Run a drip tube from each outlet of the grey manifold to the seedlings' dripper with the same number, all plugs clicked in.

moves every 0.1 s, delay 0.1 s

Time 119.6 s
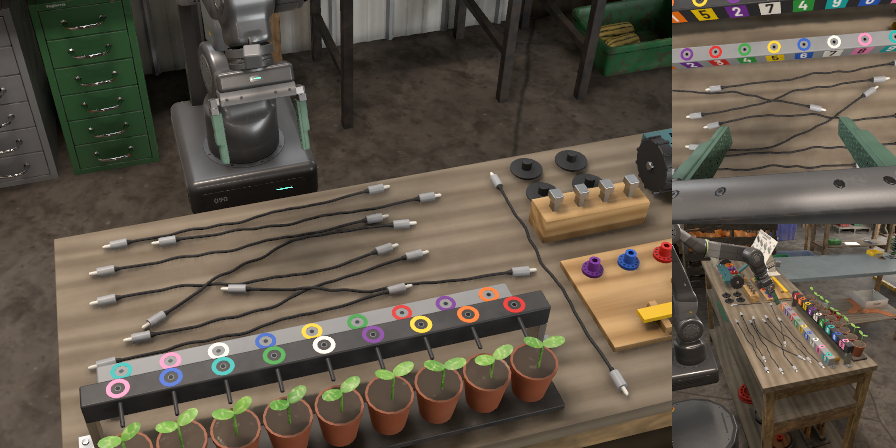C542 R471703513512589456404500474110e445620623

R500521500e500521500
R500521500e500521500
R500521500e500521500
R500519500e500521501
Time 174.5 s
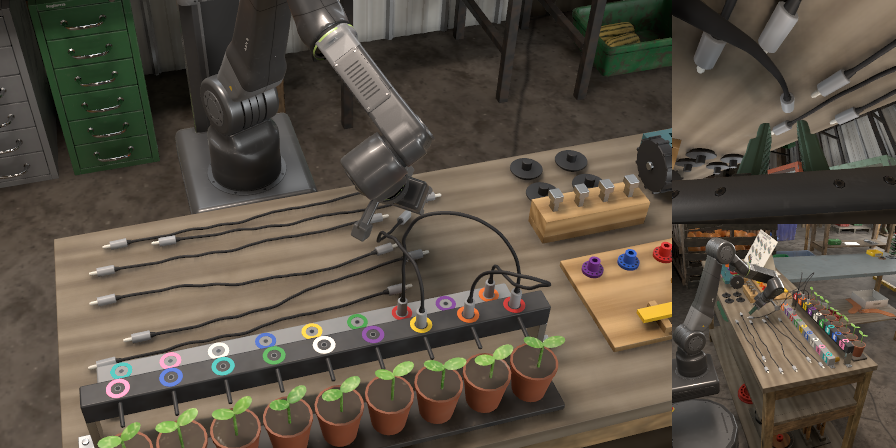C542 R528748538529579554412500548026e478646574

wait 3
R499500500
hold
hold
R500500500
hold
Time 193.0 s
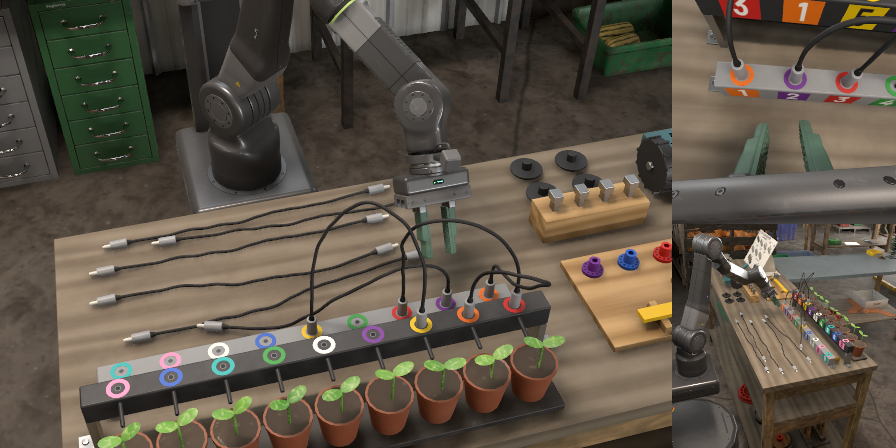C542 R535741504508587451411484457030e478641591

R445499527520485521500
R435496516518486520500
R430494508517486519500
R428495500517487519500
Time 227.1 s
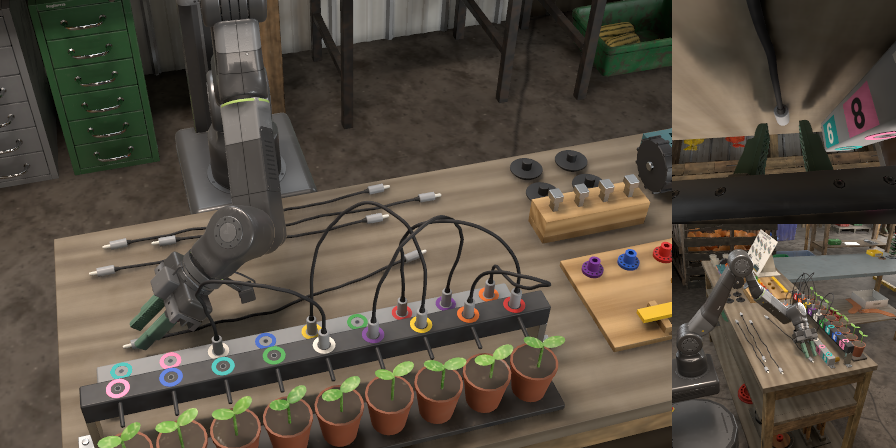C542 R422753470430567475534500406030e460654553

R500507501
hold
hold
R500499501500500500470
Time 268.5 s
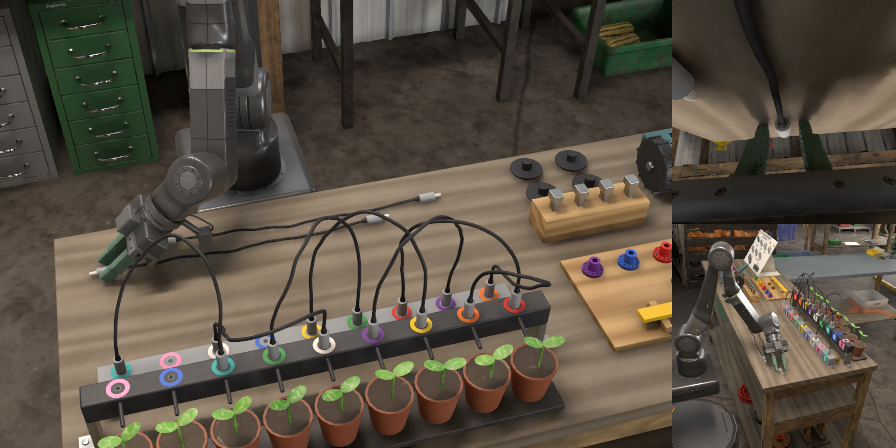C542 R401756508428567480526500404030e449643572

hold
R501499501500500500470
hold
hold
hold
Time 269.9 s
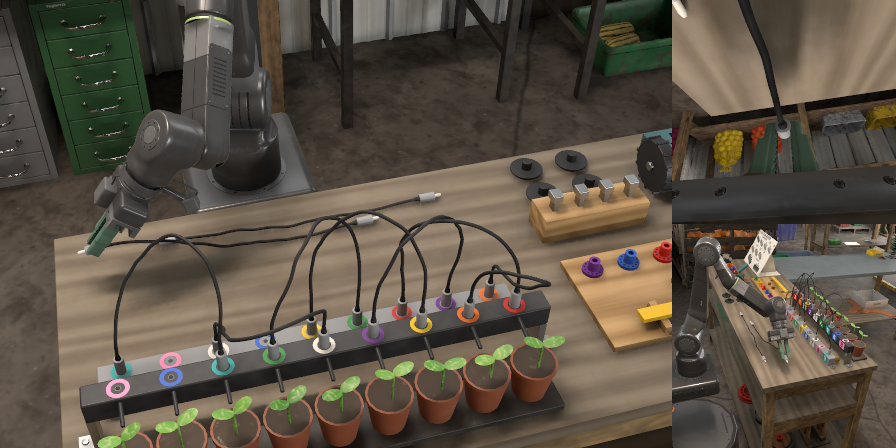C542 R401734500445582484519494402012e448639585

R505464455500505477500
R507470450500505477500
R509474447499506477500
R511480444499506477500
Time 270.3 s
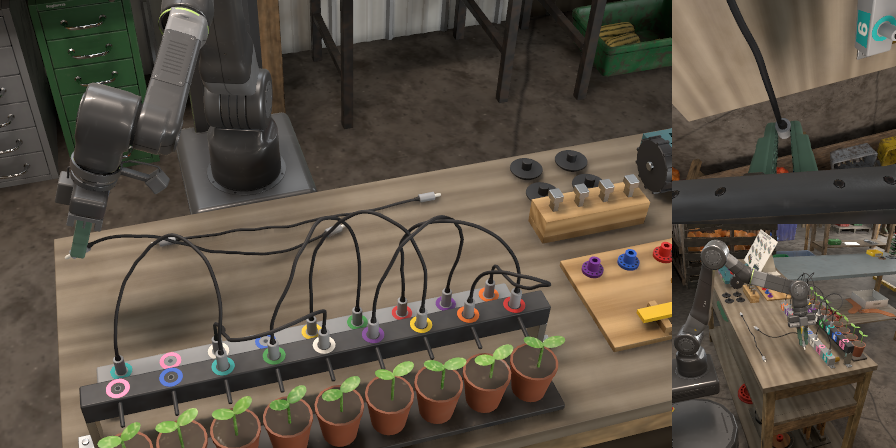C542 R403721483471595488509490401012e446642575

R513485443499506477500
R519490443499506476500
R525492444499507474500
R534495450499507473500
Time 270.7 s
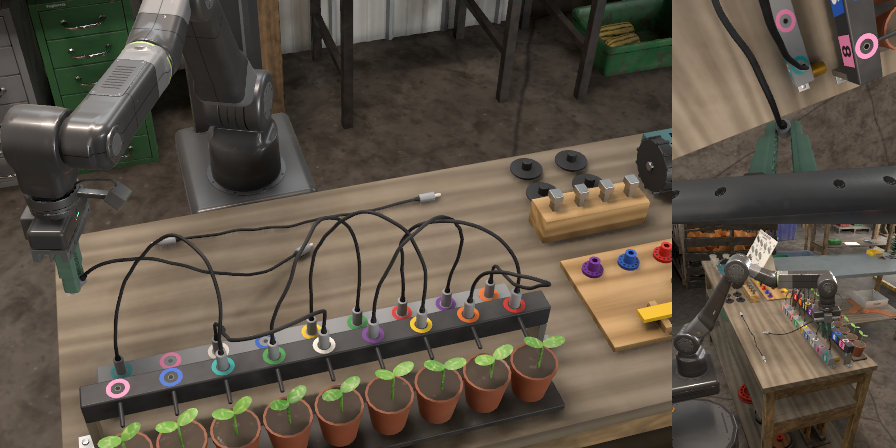C542 R409715458504599489496490401012e439655552

R543499456499508472500
R552502466498508472500
R555506475499508473500
R547512485499507477500
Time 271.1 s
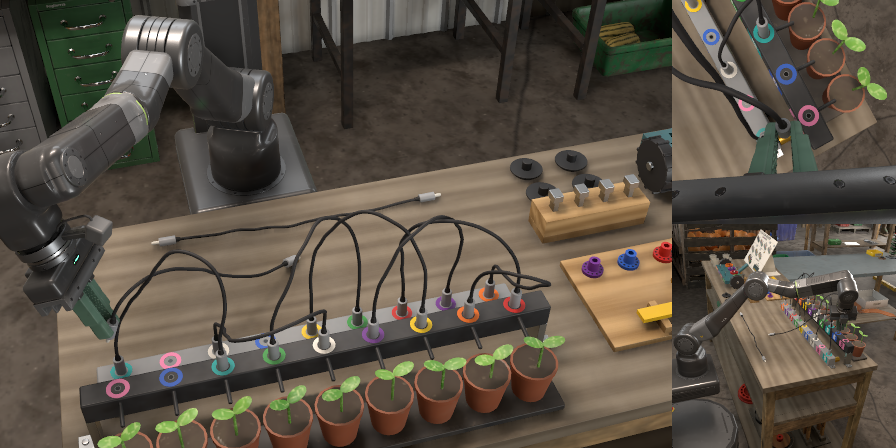C542 R430716438546588486481495402012e435670534

R533519492499505482500
R518518497499504488500
R507514500500503494500
R501507501500501498500
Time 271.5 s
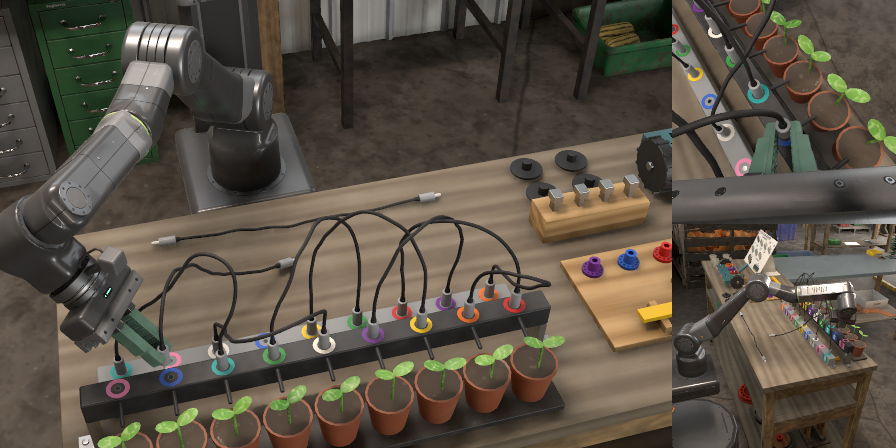C542 R442723435564575483474500403012e434671534

hold
hold
hold
hold
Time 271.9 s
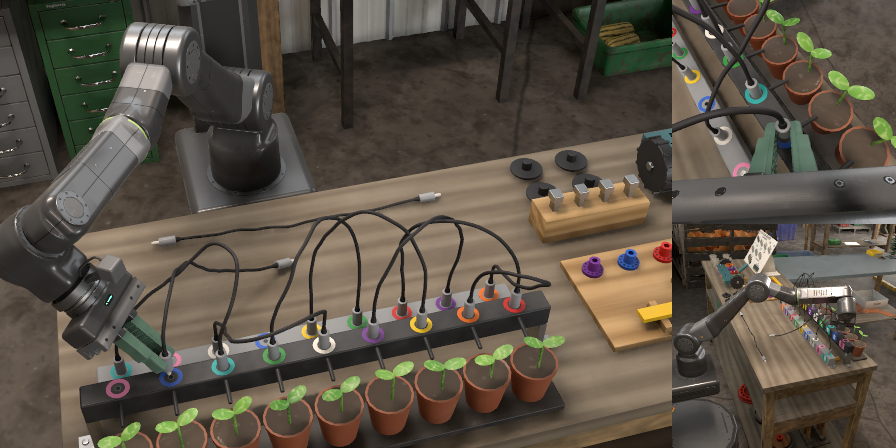C542 R442724435565574482474500404012e434671534

R501499502
hold
hold
R501499501
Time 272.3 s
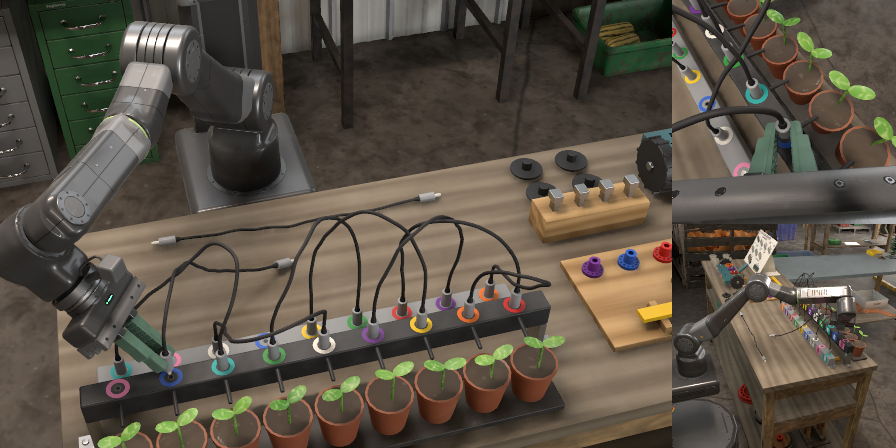C542 R442724435564574482474500404012e434671534

hold
hold
R501501501
R501503501500500499500
R501505502
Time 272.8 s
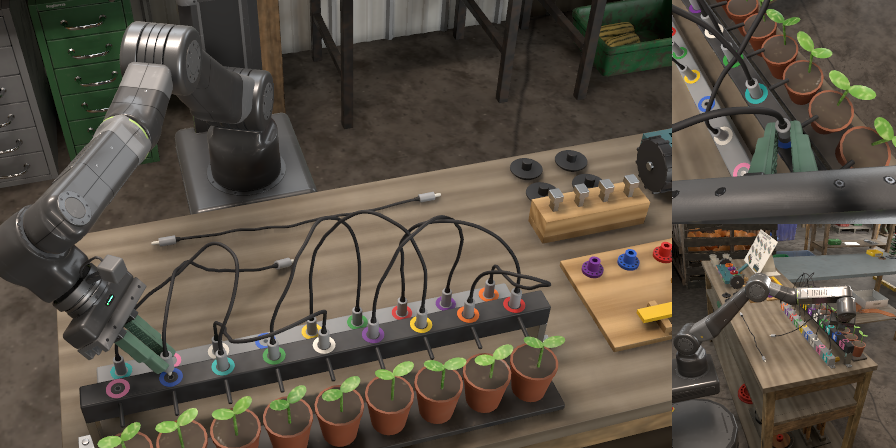C542 R442725435565574482474500404012e434671534

R501505502
R501506501
R501508501500500501500
R501513501
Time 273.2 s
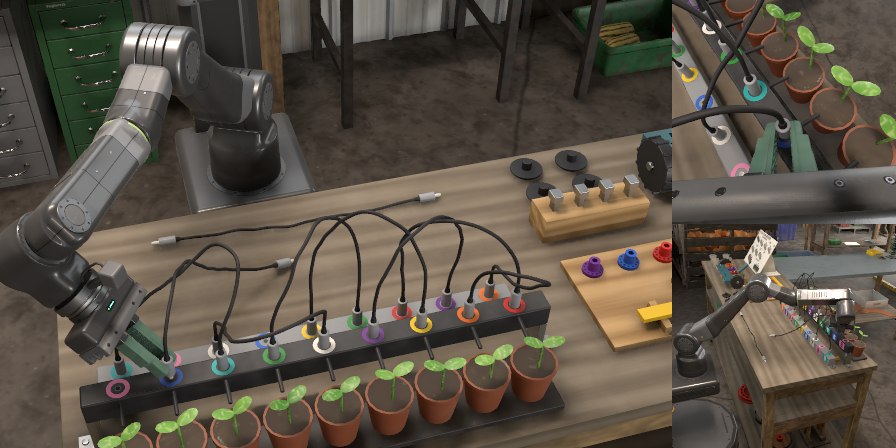C542 R442727435565574482474500404012e434671534

R501517501501500502500
R501519501
R501521501
R501518501
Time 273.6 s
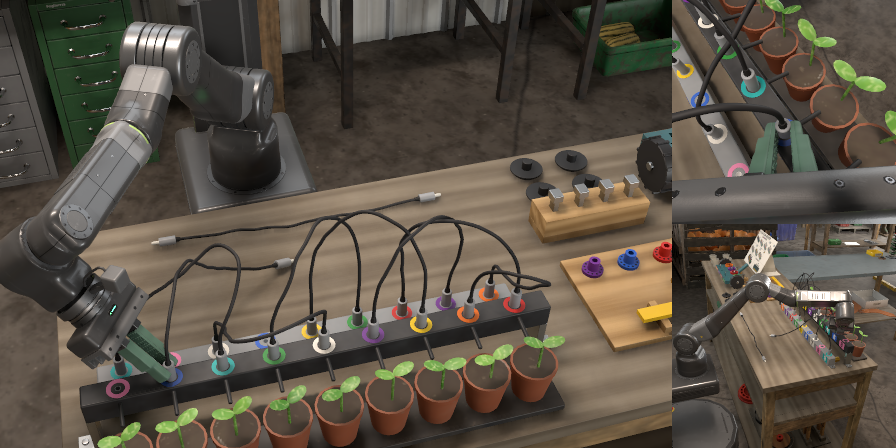C542 R442729435565573481473499404012e434671534

R501516501
R501508501
R501499501502500501500
R501497501
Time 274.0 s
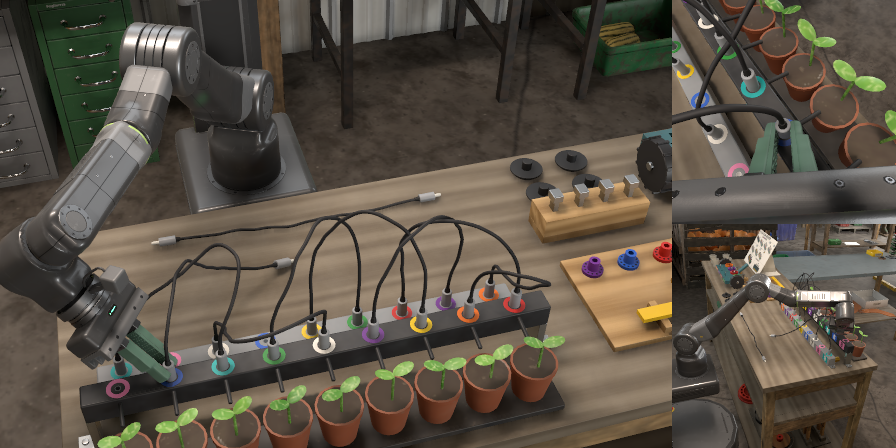C542 R442729435565574482473499404012e434671534

hold
hold
hold
R501497502499500500518
hold
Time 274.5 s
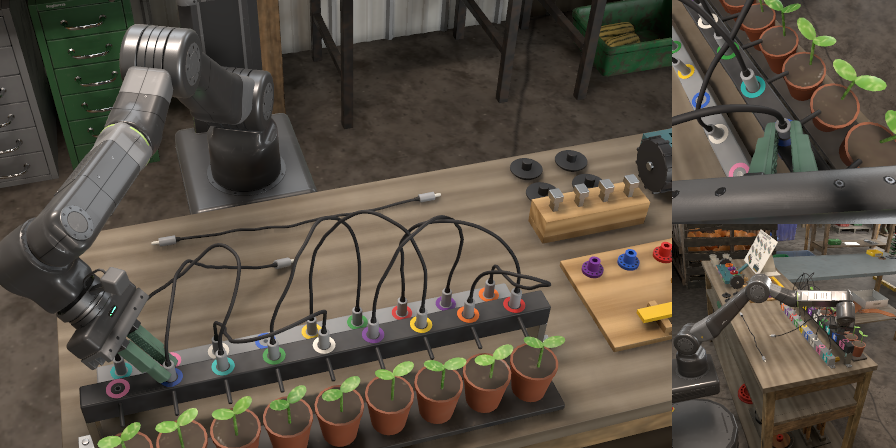C542 R442729435564574482473500404012e434671534

hold
hold
hold
hold
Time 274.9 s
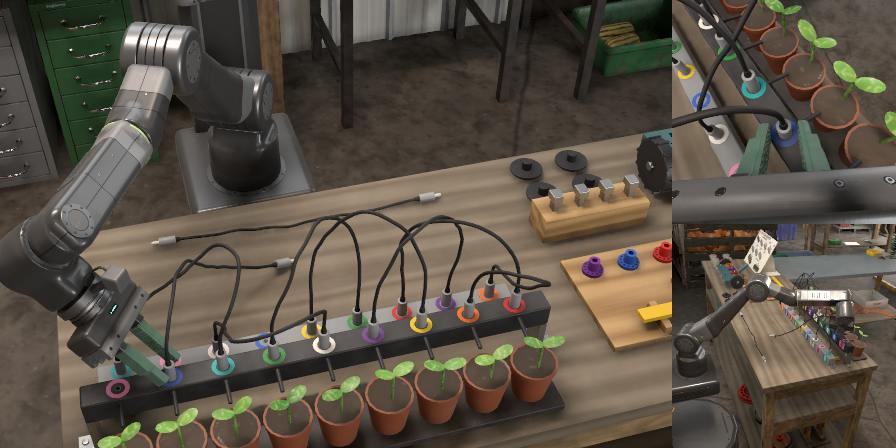C542 R442729435564574482473500404030e434671534

R496496502501501500500
R488489504503503500500
R473485508506507501500
R455485511510513502500
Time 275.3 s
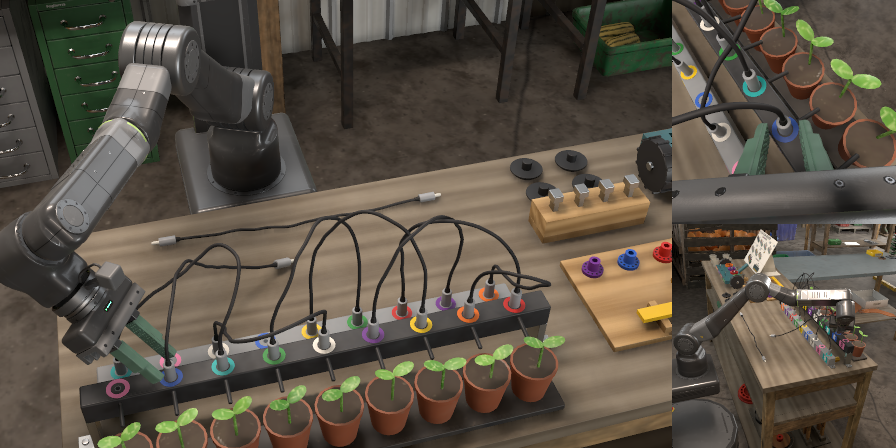C542 R438726436564575482470503405030e432671535

R443489517513518503500
R439498523516521504500
R446503531518523504500
R457505539519524504500
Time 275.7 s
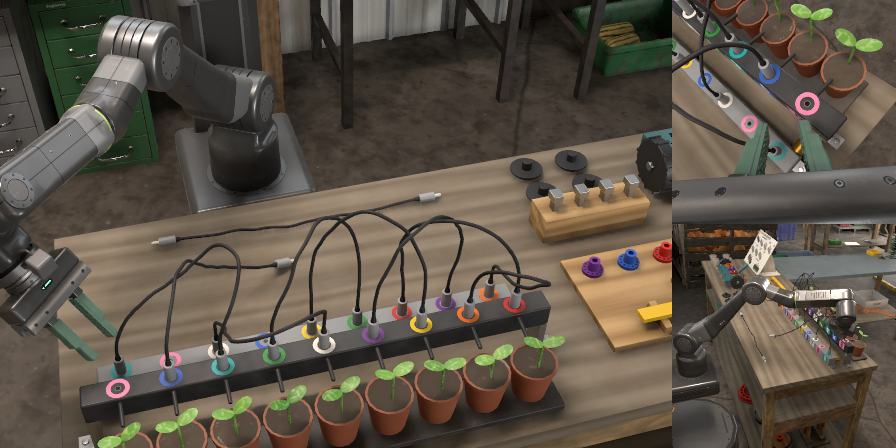C542 R417723442556581482449517416030e425670537

R471504549519524504500
R484504558519524505500
R499503564518523505500
R511503566517522504500
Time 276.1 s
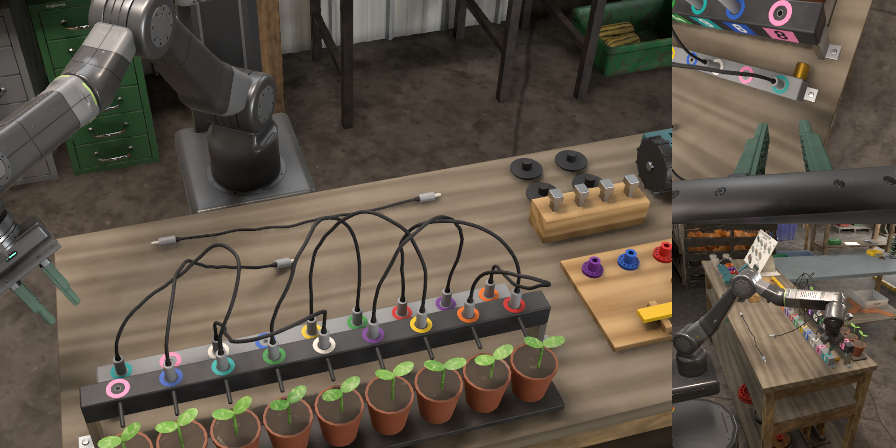C542 R402726465544589488419533452030e426656554

R522505564517521504500
R532506560518521504500
R541507553518522504500
R549509546518523504500
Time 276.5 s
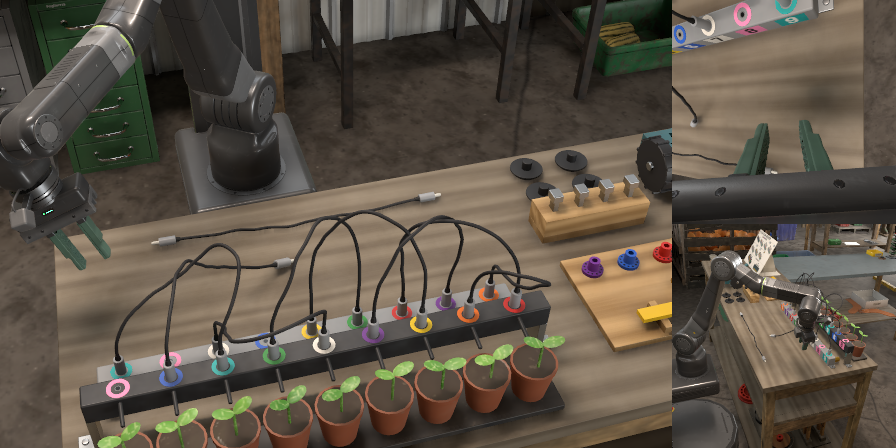C542 R412728491536593498407536490030e436644572

R556510537518523504500
R561511528518522504500
R563512521518522503500
R564512515517521503500
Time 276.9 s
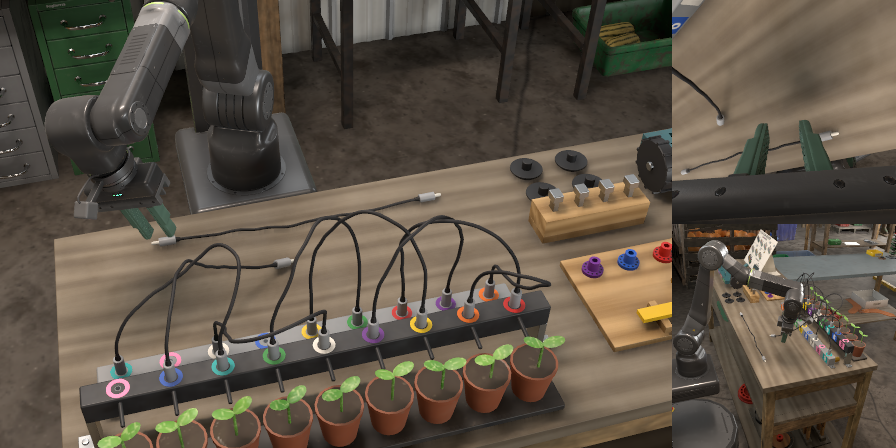C542 R433732505532594509407528525030e444640580

R565512509516521503500
R566512505515520503500
R561515503514519502500
R551520502513517502500
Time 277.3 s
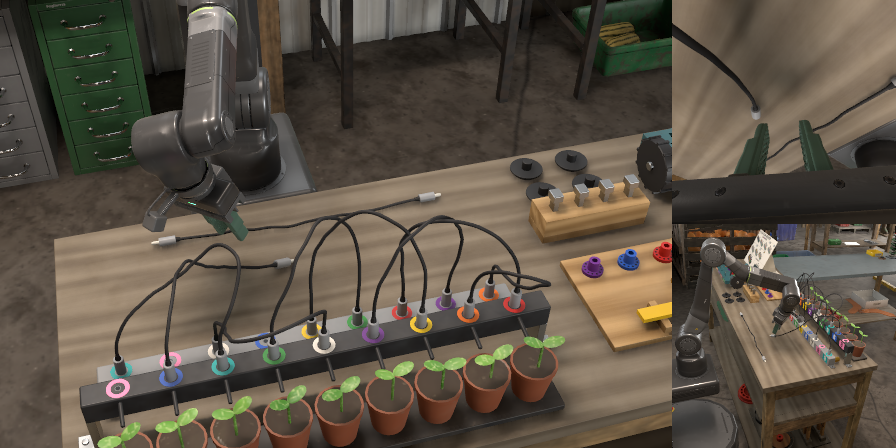C542 R463738510531592523421511561030e454641578

R535522501510513501500
R517520500506509500500
R505513500503505500500
R500506500
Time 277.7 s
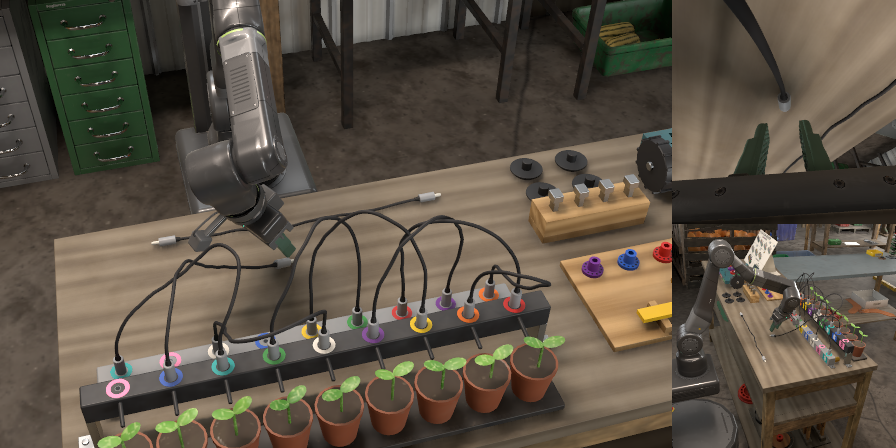C542 R475746511533590530432501574030e457643572

hold
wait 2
R500499501
R500500501
R500505501
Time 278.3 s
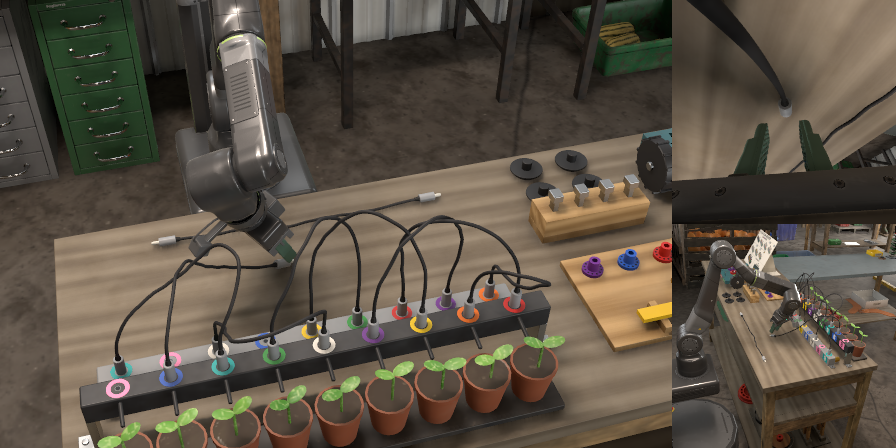C542 R476748510534589530433500575030e457644571

R499510502
R499513502499500501500
R499514502499501502500
R499511502
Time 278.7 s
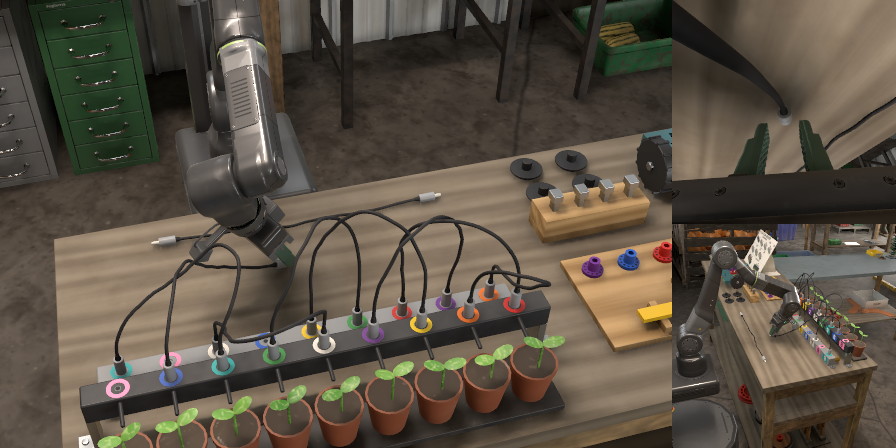C542 R475753511533590529434500575030e458645569

R499506501
R500502501
R500501501
R500500501499500500470
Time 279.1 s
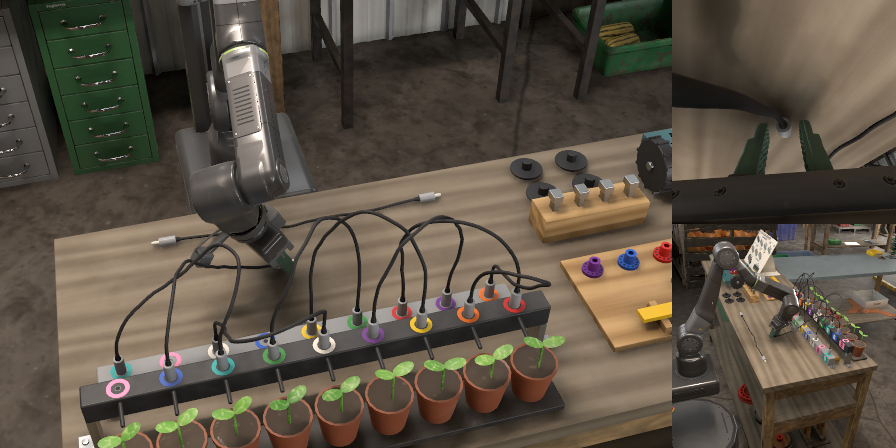C542 R475755511532590529434500575030e458645568

hold
hold
hold
hold
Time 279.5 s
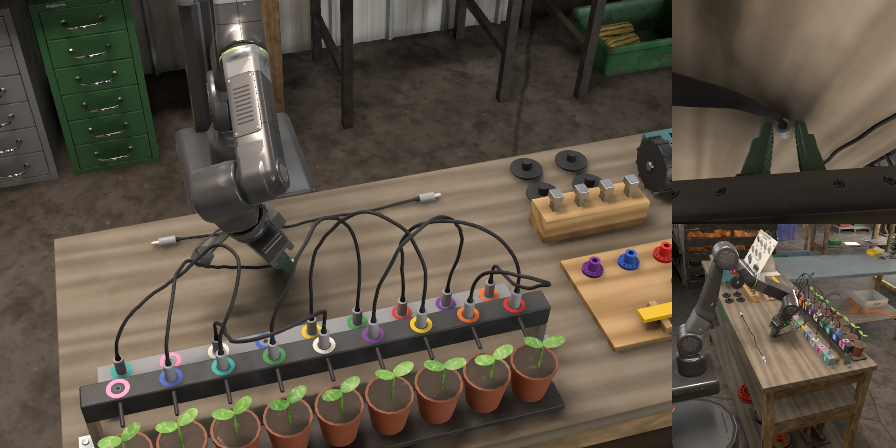C542 R475755511532590528434500575014e458645568

hold
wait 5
R499500501
hold
hold
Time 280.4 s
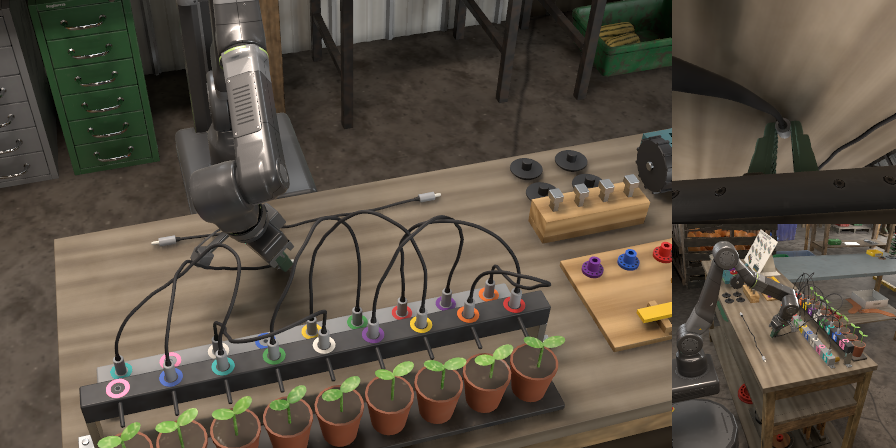C542 R475755511532590528434500575013e458645568

hold
R500489501499498501500
R500478499496496502500
R500470491490492503500
R499468481484487505500
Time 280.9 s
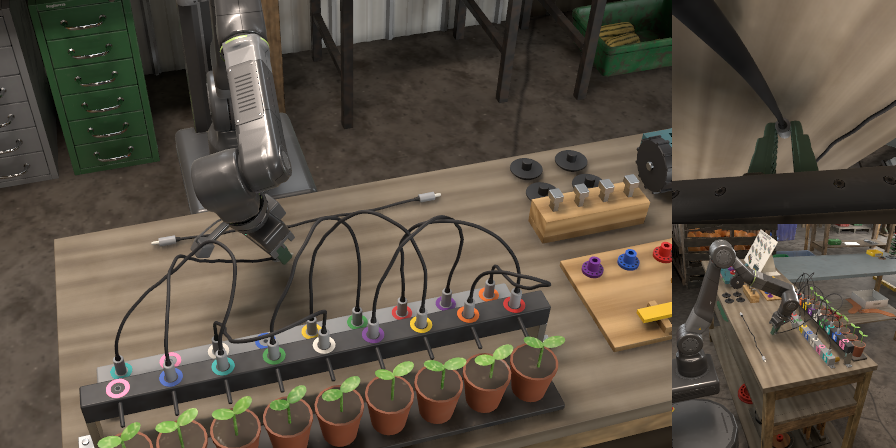C542 R475748509528593524429504571013e458643574

R498476473480483507500
R497486468478482507500
R497491466477482507500
R496491466477482507500
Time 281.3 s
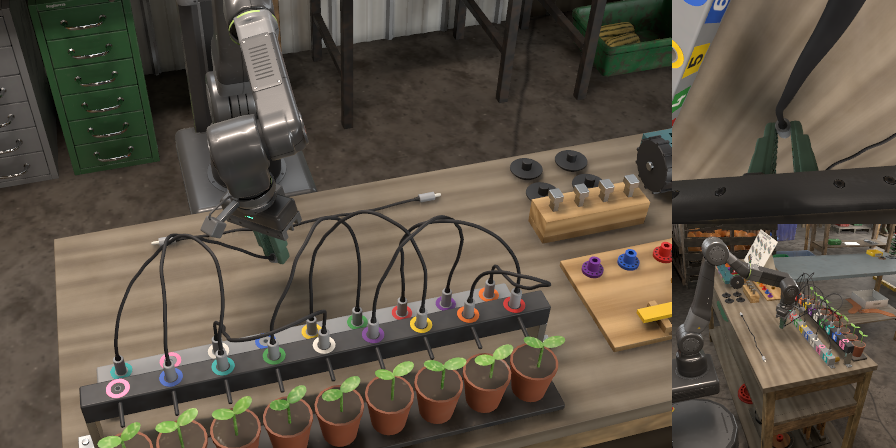C542 R474740496516599499413515547013e459641580

R496491466477482507500
R496491466477482507500
R497492467477482507500
R497492467477481507500
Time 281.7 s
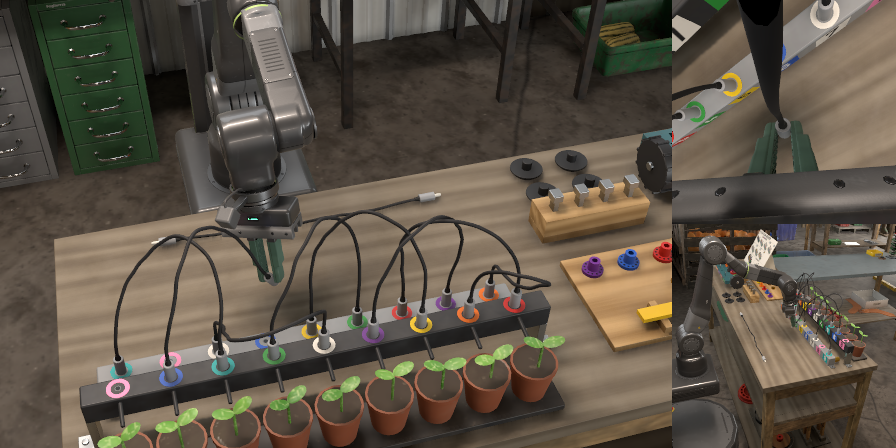C542 R473737481511595470403516516013e459640582

R496492467477481507500
R496494468478482507500
R496501471479484507500
R496509477481486506500
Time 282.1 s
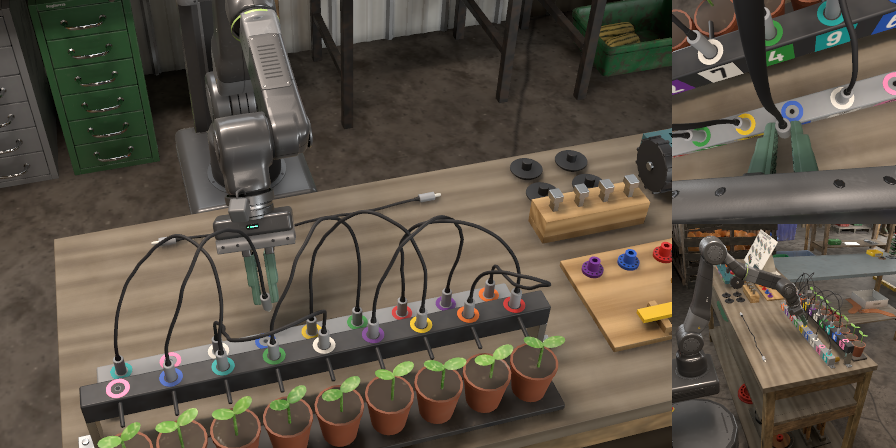C542 R472735467514582444401506485013e459641580

R498513487487490504500
R499513497493495502500
R500508501497498500500
hold
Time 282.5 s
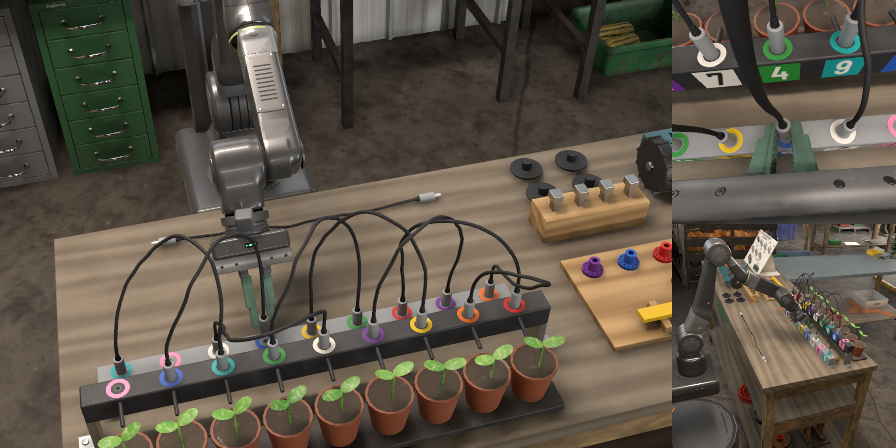C542 R471740463517574435403500475013e459642577

hold
hold
hold
R499502501500500501500
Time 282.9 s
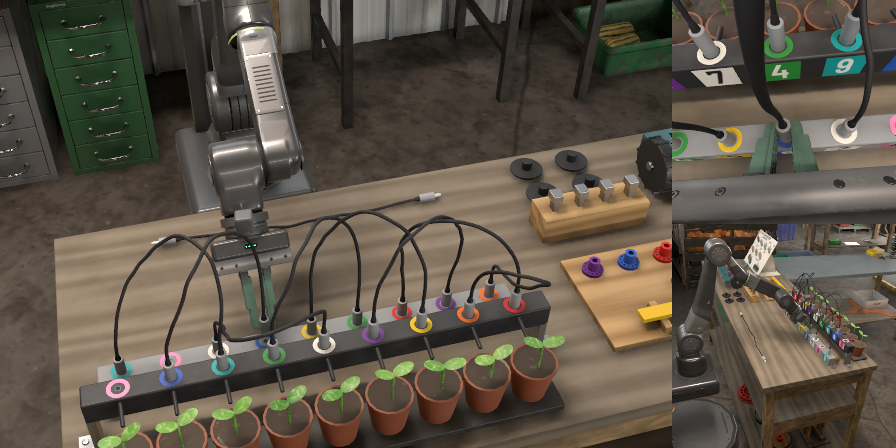C542 R471740463517574435403500475013e459642577

R499505500
R500506500
R500505501
R500506501
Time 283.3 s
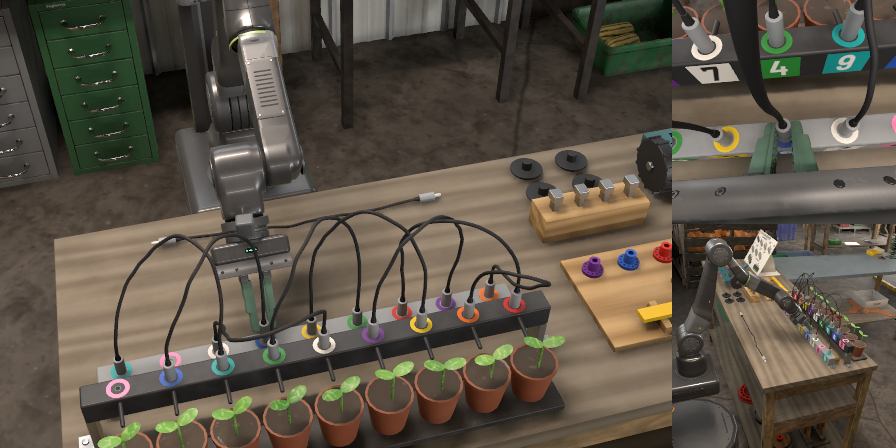C542 R471742463517574435403499475013e459642575

R499509501
R499513501501500500500
R500517501502500501500
R500519500503500501500
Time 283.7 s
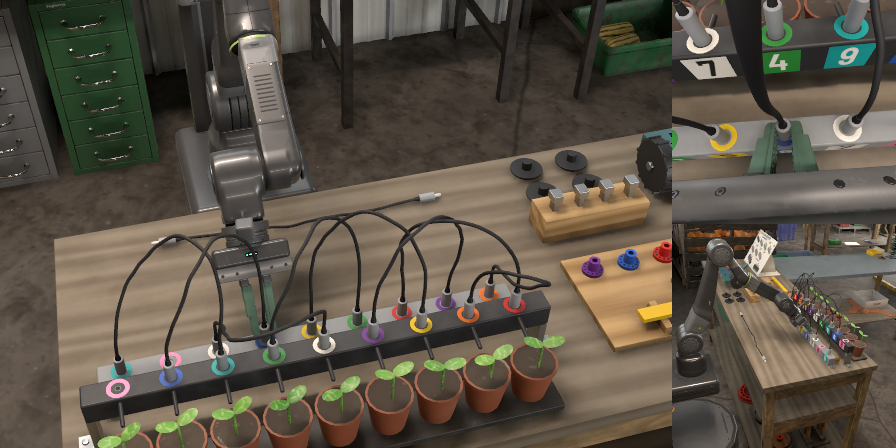C542 R471744463517573434403500475013e460643574

R500521500504500501500
R499519501
R499517501
R499509501504500501500
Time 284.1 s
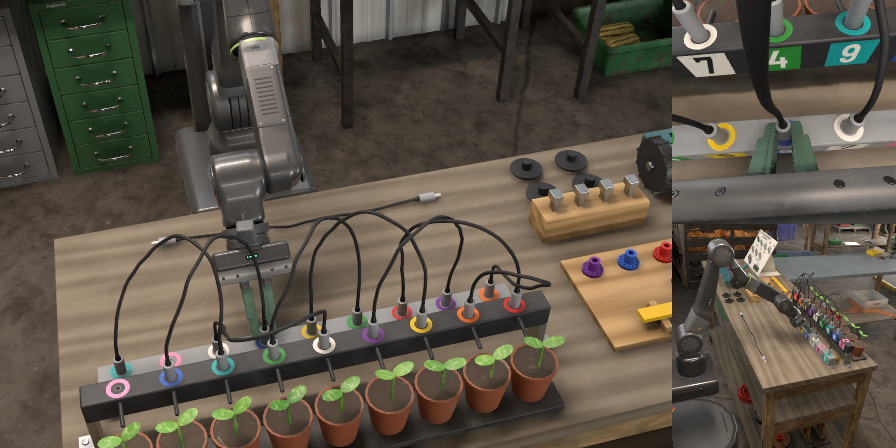C542 R471745463517573434403499475013e460643573

R499500501503500501500
R499498501
hold
R500498501500500500500
